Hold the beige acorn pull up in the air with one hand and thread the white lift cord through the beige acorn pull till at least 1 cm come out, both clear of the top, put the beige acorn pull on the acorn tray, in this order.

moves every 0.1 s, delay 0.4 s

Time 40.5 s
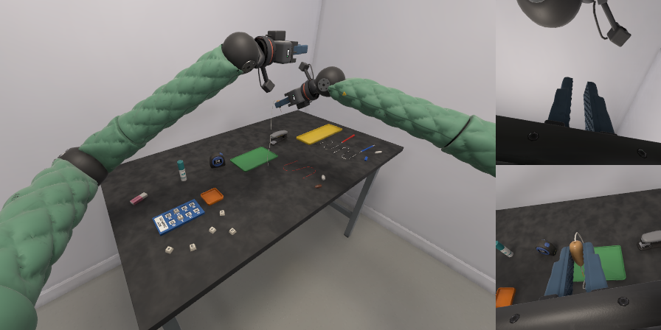C534 R530565450439554558569500573014e649558327 L541512418580500560440500580015e393575355

R486535510487501486500
R486537510486500485500e448497527 Le501503500
R487538509486500485500
R489536509487501486500
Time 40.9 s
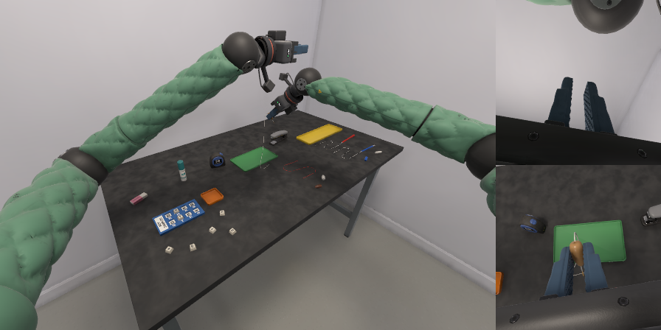C534 R523581456454578543568500573014e631553340 L542512418580500560440500580015e393575355

R490537508487501486500
R491536509487500485500
R492537508487500485500
R492537508488500486500
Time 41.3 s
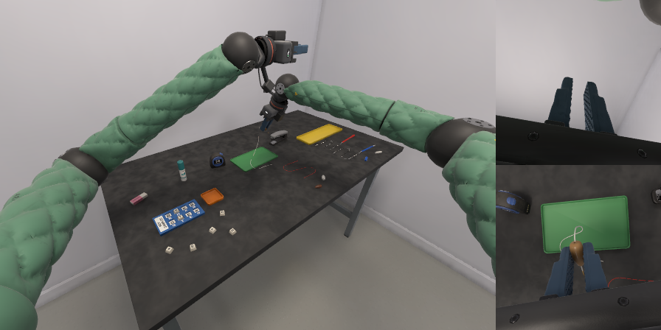C534 R518598461471592526569501573014e613552349 L541512418580500560440500580015e393575355

R494537508490500488500
R494540510493500492500
R494545512
R496538511
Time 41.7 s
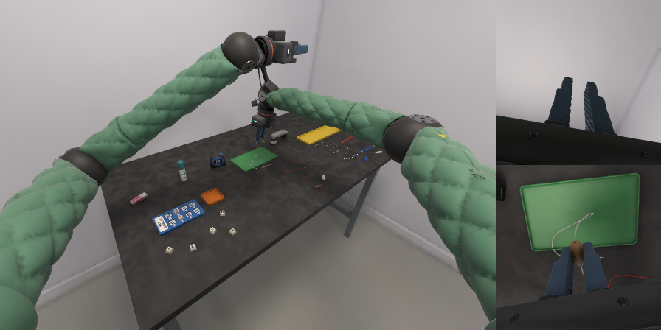C534 R515611464488599510569501572014e596553354 L541512418580500560440500580015e393575355

R499525506
R500510502 L503498498
hold
hold
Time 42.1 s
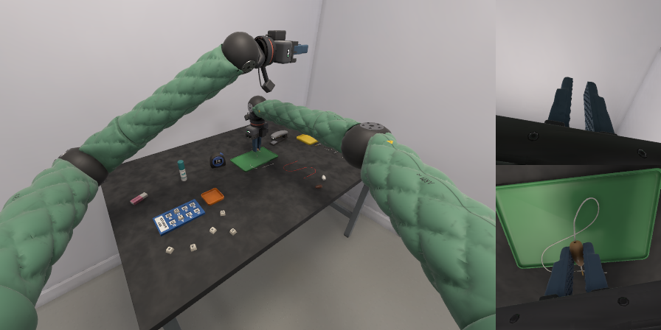C534 R512628469500600499569501572014e574560358 L541512418580500560440500580015e394575355

hold
hold
L501499499
L502499498
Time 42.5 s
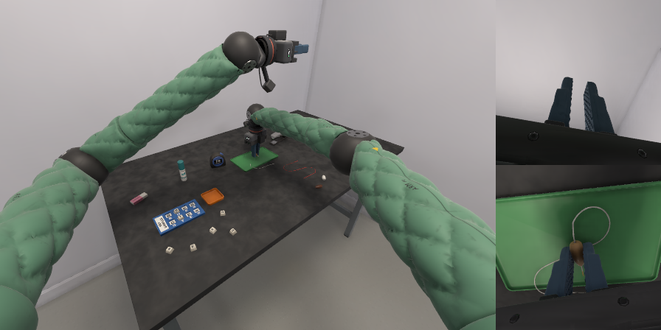C534 R511635471500600500569500572014e570564358 L542512418580500560440500580015e394575355

L503499498
R501498498
hold
L502499498
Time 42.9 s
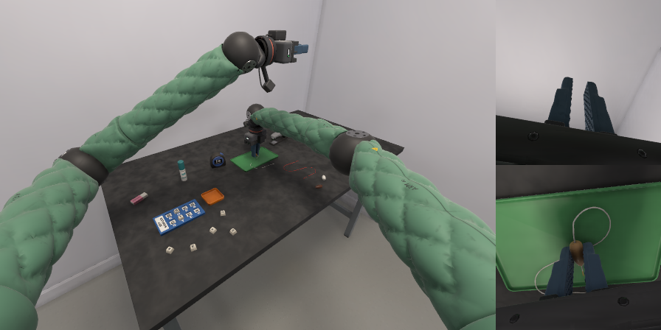C534 R511636471500600500569500572014e570564358 L542512418580500560440500580015e394575355

hold
hold
R499499500
R498500501
R496500501
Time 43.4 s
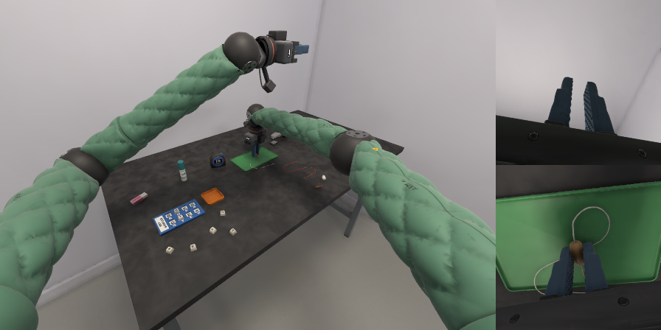C534 R512636471500600500569500572014e570564358 L542512418580500560440500580015e394575355

R498500502501500500500
R497499502
R498500501
R500502499
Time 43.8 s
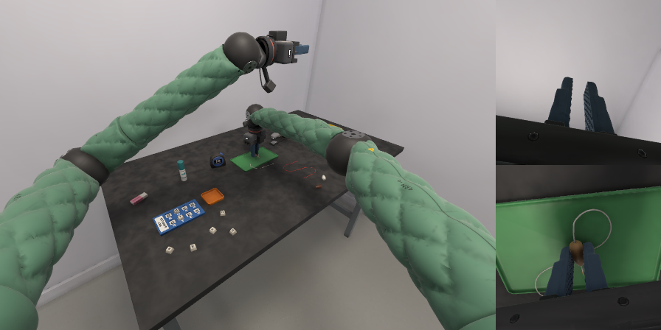C534 R510636472500600500569500572014e567565358 L542512418580500560440500580015e394575355

R502504498
R502503497
R501502497
R501502497
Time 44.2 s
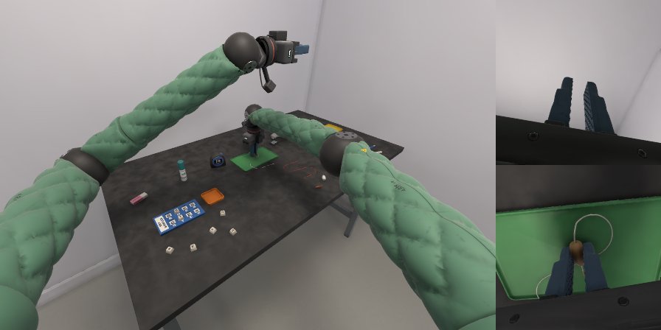C534 R509637474500600500569500572014e563566358 L542512418580500560440500580015e395575355

R501502497
R501497496
hold
hold
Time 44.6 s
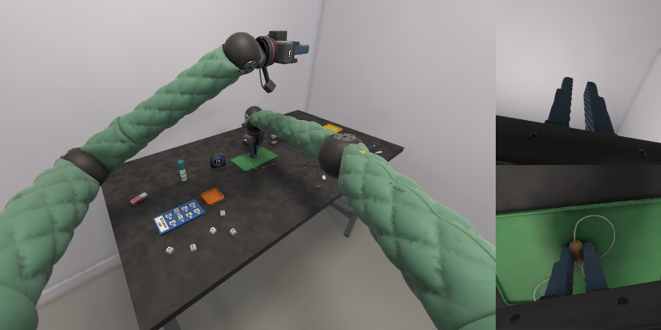C534 R509639474500600500569500572014e563567358 L542512418580500560440500580015e394575355

hold
L501498498
hold
R501497498500500500511
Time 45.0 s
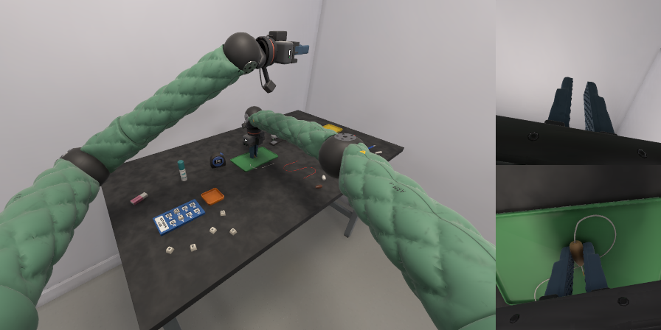C534 R509639473500600500569500572014e563567358 L542512418580500560440500580015e394575355

hold
hold
hold
hold
hold
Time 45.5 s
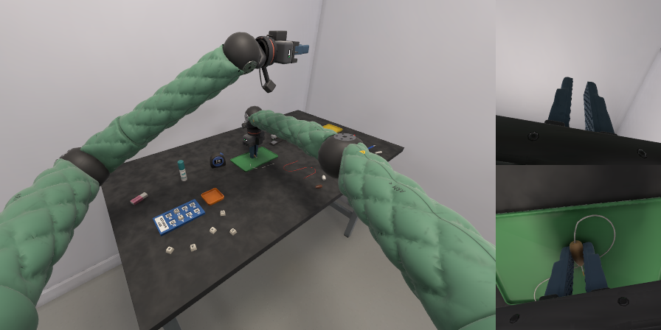C534 R509639474500600500569500572025e562567358 L542512418580500560440500580015e394575355

R501497496
R502492496
R503485496
R505473495
R506463493
R509456491
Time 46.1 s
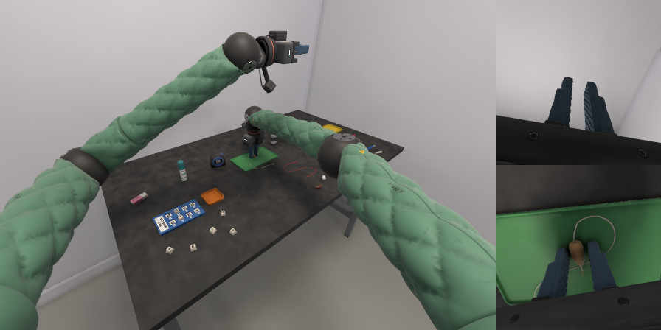C534 R509639474500600500569500572025e563566358 L542512418580500560440500580015e394575355

R511456488
R512463488
R510474490
R506487493
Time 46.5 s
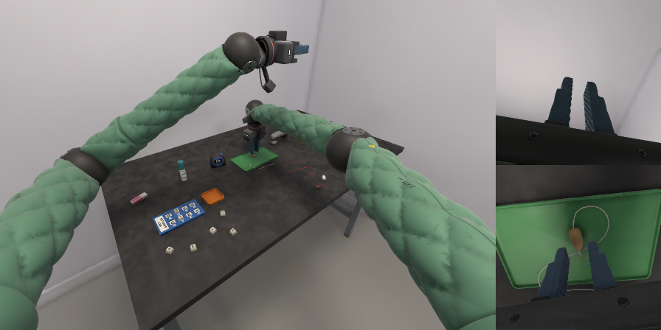C534 R511628472500600500569500572025e571559358 L542512418580500560440500580015e394575355

hold
hold
hold
hold
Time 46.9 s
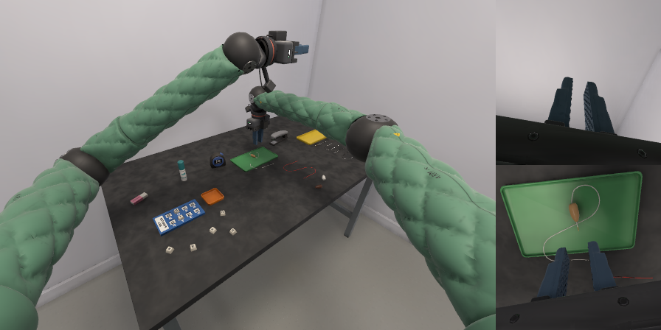C534 R515615469500600500569500572025e579553358 L542512418580500560440500580015e394575355

hold
R503498498
R503497498
R503497498
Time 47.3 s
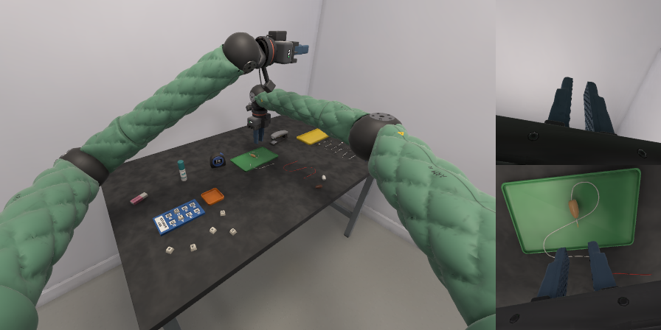C534 R515615468500600500569500572025e579553357 L542512418580500560440500580015e394575355

hold
hold
hold
hold
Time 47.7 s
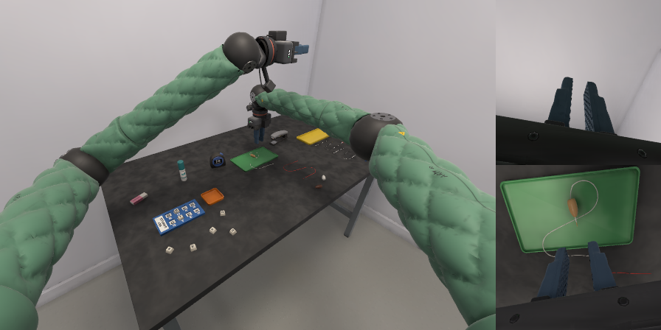C534 R515614468500600500569500572025e580553357 L542512418580500560440500580015e394575355

R501499498
hold
hold
hold
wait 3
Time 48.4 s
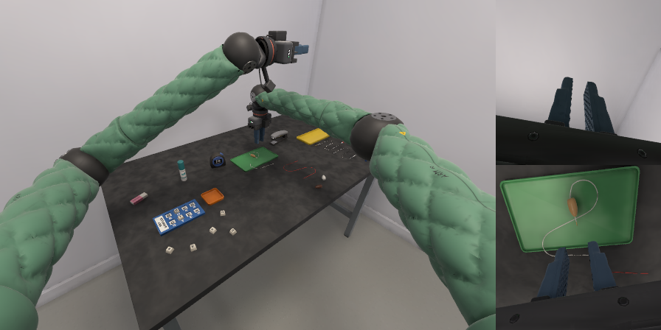C534 R515614468500600500569500572025e580553357 L542512418580500560440500580015e394575355

hold
hold
hold
hold
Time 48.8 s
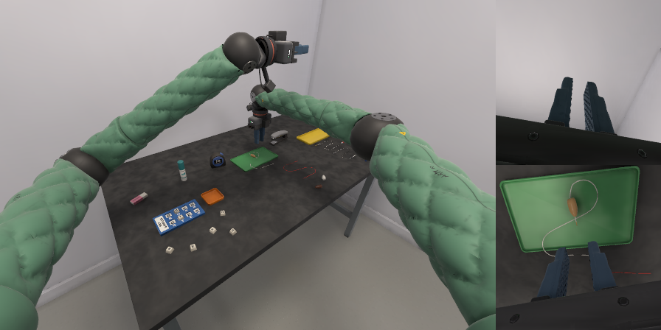C534 R515614468500600500569500572025e580553357 L542512418580500560440500580015e394575355

hold
hold
hold
hold
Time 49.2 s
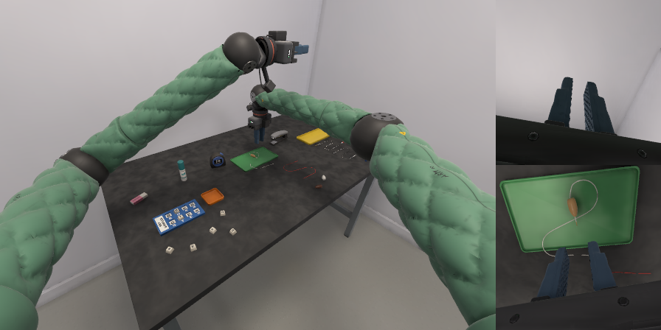C534 R515614468500600500569500572025e580553357 L542512418580500560440500580015e394575355

done
